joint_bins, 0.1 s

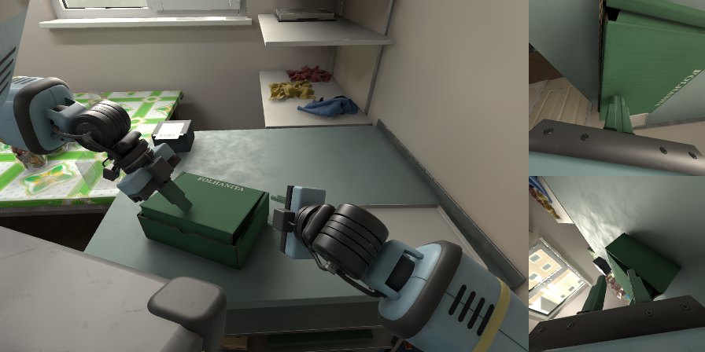R joints 84 62 -56 138 -126 51 -34, 476 -132 134, 61 61 -51, -61 -5 -79, 38. L joints 140 41 -109 120 -74 47 -23, 447 57 123, 11 -52 -85, 98 -8 18, 0. Torso joints 401. Base. Camera 115 -225 503, 76 24 -61, 30 -95 -1

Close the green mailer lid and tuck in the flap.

138 124 129 122 146 143 126 88 126 128 126 129 124 126 129 0 128 128 128 128
